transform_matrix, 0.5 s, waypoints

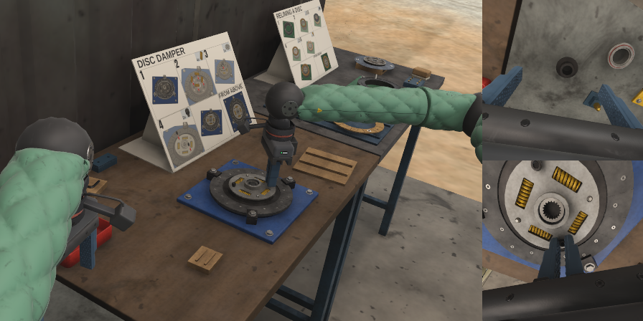R 609 -557 54, 0 0 -100, 50 -87 0, 8. L 753 71 176, 0 0 -100, 0 100 0, 110. Camera 406 534 707, 22 -85 -48, -94 -32 12
right matrix: 0.865 0.501 -0.003 0.609 0.501 -0.865 0.001 -0.557 -0.002 -0.003 -1.000 0.054; gripper: 0.008
left matrix: -1.000 -0.001 -0.002 0.753 -0.001 1.000 0.002 0.071 0.002 0.002 -1.000 0.176; gripper: 0.110

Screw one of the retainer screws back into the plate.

right matrix: 0.827 -0.562 -0.002 0.608 -0.562 -0.827 -0.002 -0.557 0.000 0.003 -1.000 0.054; gripper: 0.000
left matrix: -1.000 -0.001 -0.001 0.753 -0.001 1.000 0.001 0.071 0.001 0.001 -1.000 0.176
